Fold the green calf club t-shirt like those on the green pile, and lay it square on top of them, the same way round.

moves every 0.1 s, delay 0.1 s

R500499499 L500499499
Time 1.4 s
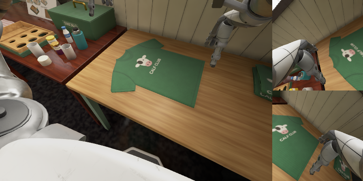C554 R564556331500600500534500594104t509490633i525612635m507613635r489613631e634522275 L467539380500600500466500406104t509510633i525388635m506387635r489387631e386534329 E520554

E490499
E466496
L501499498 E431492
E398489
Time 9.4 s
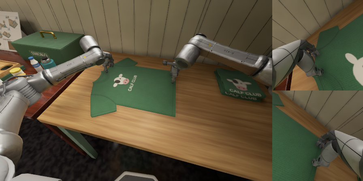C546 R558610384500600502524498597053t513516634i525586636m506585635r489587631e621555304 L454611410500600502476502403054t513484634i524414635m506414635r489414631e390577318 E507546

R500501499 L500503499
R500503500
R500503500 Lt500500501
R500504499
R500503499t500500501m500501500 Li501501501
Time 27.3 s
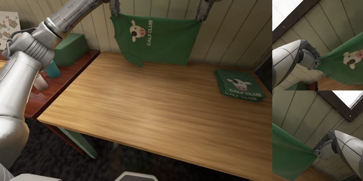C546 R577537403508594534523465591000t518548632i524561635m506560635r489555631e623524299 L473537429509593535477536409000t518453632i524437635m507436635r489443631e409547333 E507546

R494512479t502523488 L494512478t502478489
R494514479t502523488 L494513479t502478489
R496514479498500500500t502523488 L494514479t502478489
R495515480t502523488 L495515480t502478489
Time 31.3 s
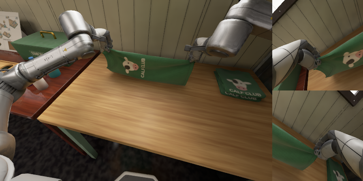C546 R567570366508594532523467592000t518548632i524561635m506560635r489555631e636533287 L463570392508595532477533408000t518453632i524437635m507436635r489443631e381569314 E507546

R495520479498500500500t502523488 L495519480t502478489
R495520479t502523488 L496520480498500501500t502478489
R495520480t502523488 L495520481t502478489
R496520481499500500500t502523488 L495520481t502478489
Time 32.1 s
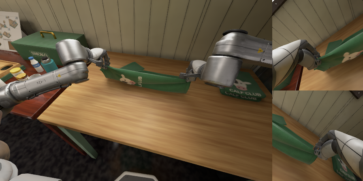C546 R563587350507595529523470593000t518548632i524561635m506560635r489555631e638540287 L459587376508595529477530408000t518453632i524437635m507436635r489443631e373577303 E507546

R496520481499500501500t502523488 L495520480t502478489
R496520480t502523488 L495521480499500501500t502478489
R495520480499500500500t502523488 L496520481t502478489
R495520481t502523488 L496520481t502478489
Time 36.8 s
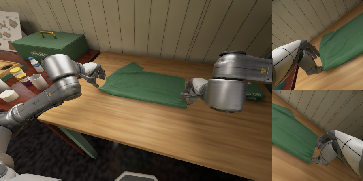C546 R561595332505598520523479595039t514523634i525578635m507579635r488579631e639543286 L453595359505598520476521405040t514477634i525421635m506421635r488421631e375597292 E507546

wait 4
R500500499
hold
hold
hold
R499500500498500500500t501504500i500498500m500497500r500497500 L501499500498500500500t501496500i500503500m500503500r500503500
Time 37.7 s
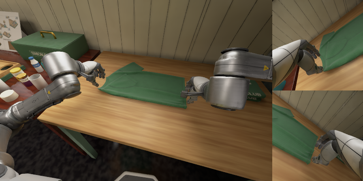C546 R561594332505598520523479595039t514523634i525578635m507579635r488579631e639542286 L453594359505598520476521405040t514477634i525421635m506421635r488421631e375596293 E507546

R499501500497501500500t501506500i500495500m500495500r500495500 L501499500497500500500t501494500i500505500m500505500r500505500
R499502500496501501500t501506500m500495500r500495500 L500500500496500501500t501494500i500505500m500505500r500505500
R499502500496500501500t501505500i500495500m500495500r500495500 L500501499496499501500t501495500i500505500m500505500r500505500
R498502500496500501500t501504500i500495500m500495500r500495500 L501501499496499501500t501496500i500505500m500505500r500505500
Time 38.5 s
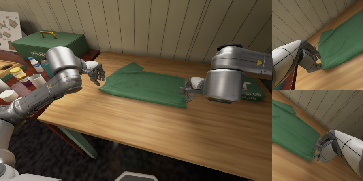C546 R560597332503599511524489596017t516534634i525568635m507567636r489568631e638543287 L453596359503599511476511403018t516466634i525433635m506433635r488432631e376594297 E507546

R497505499497500501500t501504500i500495500m500494500r500495500 L500504499497500501500t501496500i500505500m500505500r500505500
R498506499497500501500t501504500i500495500m500494500r500495500 L500505498t501496500i500505500m500505500r500505500
R498507498498500501500t501504500i500495500m500494500r500495500 L501506497498500501500t501496500i500505500m500505500r500505500
R498507498498500501500t501504500i500495500m500494500r500495500 L501507497498500500500t501496500i500506500m500505500r500505500
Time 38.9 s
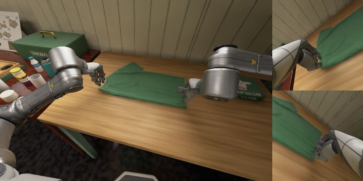C546 R559599332502600506524493597006t517539634i525562636m507560636r489562631e637544288 L453598358502600507476507403007t517461634i525439636m506439636r488439631e377594297 E507546

R499507497t501504500i500495500r500495500 L500507497498500500500t501496500i500506500m500506500r500505500
R499507497499500500500t501504500i500495500r500496500 L500507497t501496501
R499507497499500500500t501504500 L500507496499500501500t501496500
R499507497t501506498i499495498m500498499 L499508495t500498499i499502499m500501499
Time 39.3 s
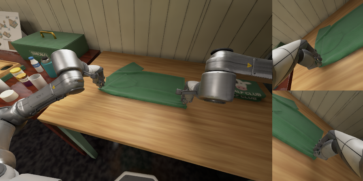C546 R558602331502600505524495597000t517543634i525556636m507555636r489556632e637546288 L454601357502600505476505403000t517457635i525445636m506445636r488444632e377595296 E507546

R500507496499500500500t502517493i497490495m499495497 L499508494499500500500t501492497i499505498m500502499
R500506496t502519492i497489495m499494497 L499508494499500500500t501486495i498508497m500504498
R499506496t501510497i499493498m500497499 L499507495t500494498i499504498m500501499
R499505497t500501499i500497499m501500500 L499507495t500497499i499503499
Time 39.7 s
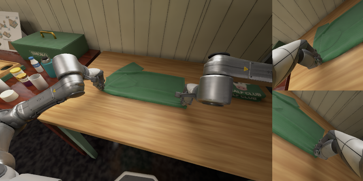C546 R558605330502600503524496597000t518547633i524556635m506553634r489555632e637548289 L453605355501600503476503403000t518454634i525445636m507446635r488444631e376597294 E507546

R499505497i500497499 L499506495t501487495i498511496m500505498r500504500
R499504496t501506498i499495498m500496499r500496500 L499505495t503476489i496517493m499509496
R499504496t504518493i497489496m499493498 L499504496t503471486i495519492m499510496r500504500
R500503496t503529486i495483492m499490495 L499504496t503471486
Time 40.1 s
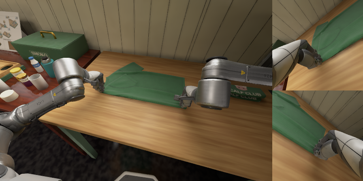C546 R558608329502600503524496597000t518545634i525555635m507553635r489554632e637550289 L453607354501600503476503403000t518454633i525446636m506449634r488448632e376598292 E507546

R500503497t503529486 L499503496t503473486i495519491
Rt503527487m499492495 Lt503473486
R500500498t503525488i492487494 L500500498t503473486
Rt503525488 Lt503473487
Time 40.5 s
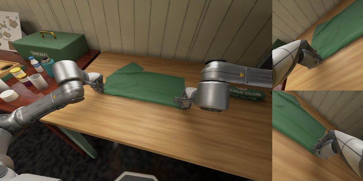C546 R558609328502600503524496597000t519550632i529552635m508551635r489552632e636551289 L452609353501600503476503403000t518452633i526446636m506450634r488449632e375599290 E507546

Rt502524488 Lt503474487
Rt502524488i493484493 Lt503474487
R500500499t502524488i493483492 L500500499t503474487
Rt503524487i494481491 L500501499t503474487
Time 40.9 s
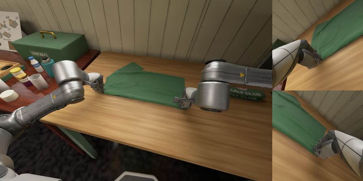C546 R558609328502600503524496597000t519550633i525557636m507551635r489552632e637551289 L452609353501600503476503403000t518452633i526446636m506450634r488449632e375599290 E507546

R500501499t503525487m498492496 L500502499t503474487
Rt503525487 L500502499t503474487
Rt503524487m499492496 L500502499t503474487
R500500499t502523488 L500502500t503474487
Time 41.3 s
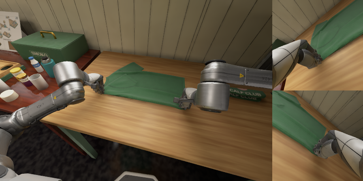C546 R558609328502600503524496597000t519551632i526556636m505546632r489552632e636551289 L452610353501600503476503403000t518452633i526446636m506450634r488449632e375600290 E507546

Rt502523488m501498499 L500502500t503474487
R500501499t502523488 L501502499t503474487
Rt502523488 Lt503474487
Rt502523488 Lt503474487
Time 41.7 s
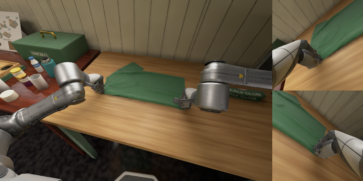C546 R558610328502600503524496597000t519552632i526557636m506545632r489551631e636551289 L452611353501600503476504403000t518452633i526446636m506450634r488449632e375600290 E507546

R500499500t502523488 L500501499t503474487
Rt502523488 Lt503474487
Rt502523488 Lt503474487
R499498499t502523488 L501499499t503474487
R498496500500500501500t502523488 L502497499t503474487
R497493501t502523488 L504493499t503474487
R496490501t502523488 L505489498t503474487
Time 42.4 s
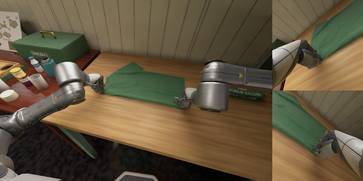C546 R557609328501600503524497597000t519552632i526557636m506545632r489551631e636551289 L453610353501600503476503403000t518452633i526446636m506450634r488449632e375600290 E507546

R493489501t502523488 L507487498t503474487
R491489503t502523488 L510488498t503474487
R486491505t502523488 L515491498t503474487
R482493507t502523488 L520492499t503474487
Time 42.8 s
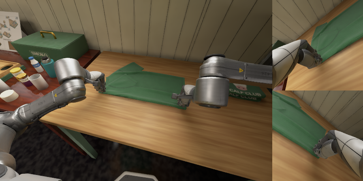C546 R555605329501600503524497597000t519552632i526557636m506545632r489551631e634549292 L456606352501600503476503403000t518452633i526446636m506450634r488449632e378599294 E507546

R478494508t501503498i497492497m500507502r500504500 L523493498t501488495i497509496m500500499r500496500
R476496508t500499500i498495498m500508503 L525496497t501494498i498505498m500498500
R475498507t499496500i499496498m500509503 L526498496t500499499i499502499m500497501
R474500506i499497499 L527499495t500502500i499501499m500498501
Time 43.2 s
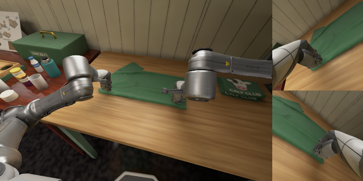C546 R546603333501600503524497597000t519550632i526557636m506547632r489554631e626550300 L465604352501600503476503403000t518452633i526445636m506448634r488446631e385599302 E507546

R474502505t499497500m500506503 L527501494t500501499i499502499
R505501501 L499502502 B500500500
Ri499497499 L499501501500500500500
R511498497m500505503 L499501500
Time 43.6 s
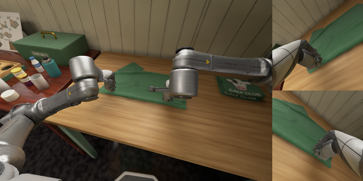C546 R539604335501600503524497597000t518549632i526557636m506549632r489555632e619551307 L468604352501600503476504403000t518454633i526444636m506448635r488445632e388600305 E507546

Rt500498501 Lt500499500
Rt500497500
Lm500499500
Le495493501
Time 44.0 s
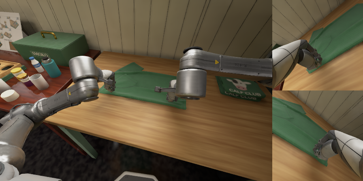C546 R542603334501600503524497597000t518548632i526557636m506550633r489555632e622551305 L468604352500600504477504403000t518455633i526444636m506447635r488445632e388600305 E507546

Le492488502
Le491486502
hold
hold
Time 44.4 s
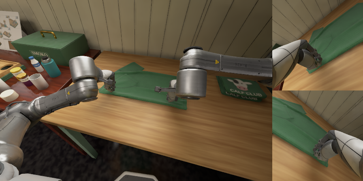C546 R542603334501600503524497597000t518545632i526556636m506554635r489555632e622550304 L468604351501600503477503403000t518455633i526444636m506447634r488445632e386596305 E507546

Rt500501501
hold
hold
Rt500501500m500499500 Le492486502
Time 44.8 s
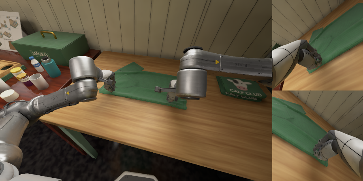C546 R542603334501600503524497597000t518546633i526556636m506554635r489555632e622550304 L468604351501600503477503403000t518455633i526444636m506447634r488445632e385595305 E507546

Le485472504
Rm500499499 Le483466504
Le489476503
hold
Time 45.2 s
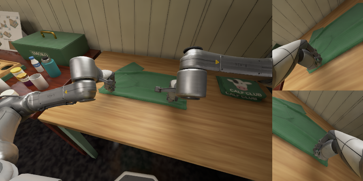C546 R542603334501600503524497597000t518546633i526556636m506554635r489555632e622550304 L468604351500600504477504403000t518455633i526444636m506447634r488445632e381587306 E507546

hold
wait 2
R500500499
hold
Ri499498500e500499500 Li499503499e500498498
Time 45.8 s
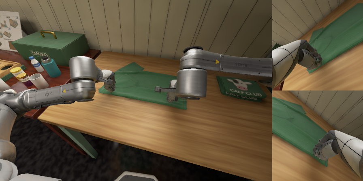C546 R542603334501600503524497597000t518546633i526556636m506554635r489555632e622550304 L468604351501600503477503403000t518455633i526444636m506447634r488445632e379584307 E507546

Rt500501500e500498500 Lt500498500e500496497
R500500499i499497499e500497499 L500500499e500496496
Re500497499 Le500496495
Re500495499 Le500495494
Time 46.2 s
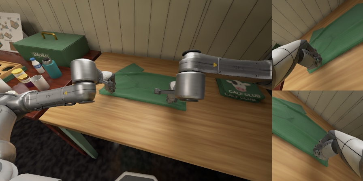C546 R542606334501600503524497597000t518546633i526556636m506554635r489555632e622552304 L468606351501600503477504403000t518454633i526444636m506447634r488445632e379585306 E507546

Re500494499 Le500493493
Re500494498 Le500493492
Re500493498 Lt500499499i499502499e500491492
Re500493498 Le500491492
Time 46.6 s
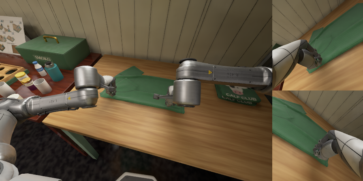C546 R542614334501600503524497597000t518546633i526556636m506554635r489555632e622557303 L468615351501600503477503403000t518454633i526444636m506447634r488445632e379590302 E507546

Re500493498 Le501492492
Re500494498 Le501492492
Re500493498 Lt500499500e501491492
Re500493497 Le501490492
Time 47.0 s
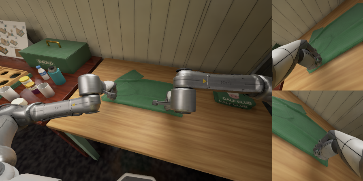C546 R542623334501600503524497597000t518546633i526556636m506554635r489555632e622562303 L468623351501600503476503403000t518454633i525444636m506447634r488445632e379594299 E507546

Re500492497 Le501489492
Re500492497 Le501489492
Re500493497 L501499499e501490493
R501498499e500494498 Le502492495
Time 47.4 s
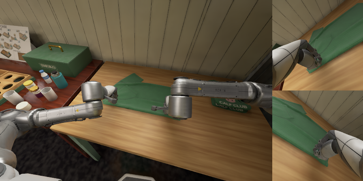C546 R542630334501600503524497597000t518546633i526556636m506554635r489555632e622568302 L468631351500600503477503403000t518454633i525444636m506447634r488445632e379599296 E507546

Re500496498 Le501495496
hold
L500498499
hold
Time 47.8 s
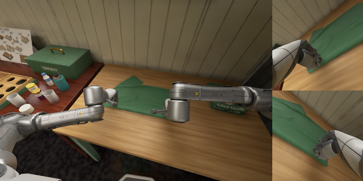C546 R542635334501600503524497597000t518546633i526556636m506554635r489555632e621571301 L468636351501600503477503403000t518454633i525444636m506447634r488445632e379601294 E507546

hold
hold
Le498492503
R500499499 Le494477510
Le491466516
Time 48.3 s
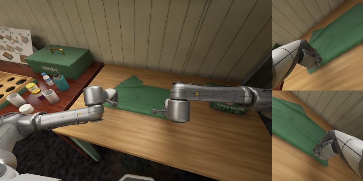C546 R542635334501600503524497597000t518546633i526556636m506554635r489555632e622571301 L468636351501600503477503403000t518454633i525444636m506447634r488445632e379600294 E507546

Le491463518
Le493464517
Le496474512
hold
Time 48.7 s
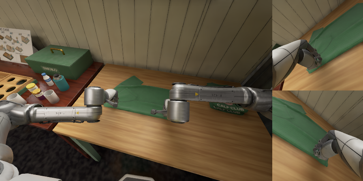C546 R542636334501600503524497597000t518546633i526556636m506554635r489555632e621571301 L468636351500600504477504403000t518454633i525444636m506447634r488445632e376587301 E507546

hold
hold
R496499500 L504499498
R493499501 L509499497
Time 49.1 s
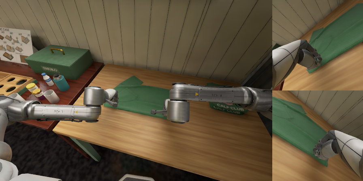C546 R542635334501600503524497597000t518546633i526556636m506554635r489555632e621571301 L468636351501600504477504403000t518454633i525444636m506447634r488445632e375584302 E507546

R489500502 L514500496
R486500502 L517500496500501500500
R484501502 L519500495
R483502503 L519501495
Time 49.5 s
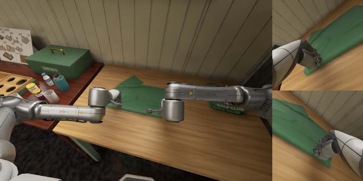C546 R537636335501600503524497597000t518546633i526556636m506554635r489555632e617572304 L474636350501600503476503403000t518454633i525444636m506447634r488445632e379587304 E507546

R485504502 L516502495e514507509
R488505500 L513504495
R492508497 L508507494
R494511495 L505511493
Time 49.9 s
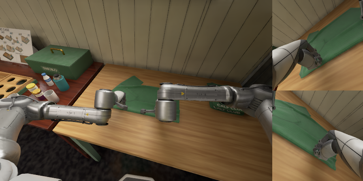C546 R531638336501600503524497597000t518546633i526556636m506554635r489555632e611575307 L480638348501600503476504403000t518454633i525444636m506447634r488445632e385590308 E507546

R497511495 L501511494
R498508496t501506498i499494498m500495499r500496500 L500508496t501494498i499508498m500503500r500504500
R499504497t504518493i497487495m500492497 L500504497t503483493i497514495m500506498
Rt506528487i495482492m500489495 Lt506473487i495520492m500509496
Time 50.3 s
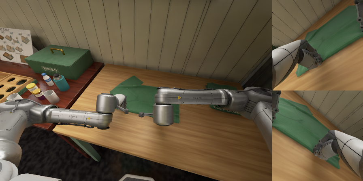C546 R530642334501600503524497597000t518546633i526555636m506552635r489554632e609578307 L480642347501600503476503403000t518454633i526445636m506448635r488447632e386594307 E507546

R501500499i495482492
Rt503526488i494482492 Lm499507496
Rt503525488i496480491 Lt503473487i495519491
Rt503525487 Lt503473487
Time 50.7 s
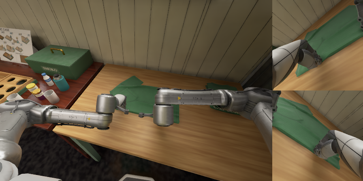C546 R530642334501600503524497597000t519550633i525557637m508550635r489552632e609578307 L480642347501600503476503403000t518453633i524446636m507450634r488449632e386594306 E507546

R500499499t503525487 Lt503473487i495519491
R500498499t503525487 L501498499t503475487
R500497500t503525487 L501496499t502476489i493517492
R500495500t503525487 L501494500t502479490i494517492m499505497
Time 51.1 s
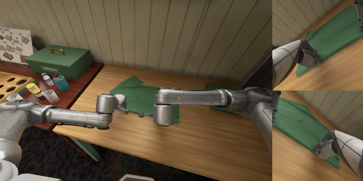C546 R530642334501600503524497597000t519550633i524557637m508550635r489552632e609578307 L481642347501600503476503403000t518451632i526445636m506450634r488449632e386594306 E507546

R500494500t503525487 L500492500t502476489i494519492m499506497
R500492500t503525487 L500489501t502482492i494515494m500503498r500498500
R499491501t503525487 L501487503t500493498i496508497m500498500r500497500
R498491502t503525487 L501486506t499506501i499496500m501492501r500492500
